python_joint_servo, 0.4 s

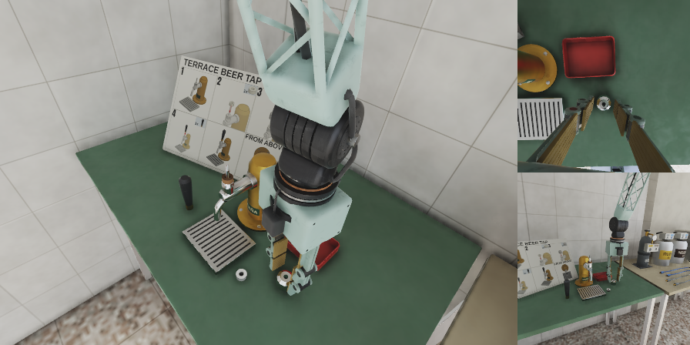R joints -8 50 105 0 25 -163, 790 103 49, 0 0 -100, -16 -99 0, 50. Torso joints 161. Camera 537 -63 558, 53 55 -65, 75 -66 4
arm.servo_j([-0.136, 0.870, 1.832, -0.008, 0.436, -2.838])
arm.gripper.move(0.050)
torso.move(0.161)

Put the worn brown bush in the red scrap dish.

arm.servo_j([-0.158, 0.763, 1.821, -0.002, 0.557, -2.874])
arm.gripper.move(0.037)
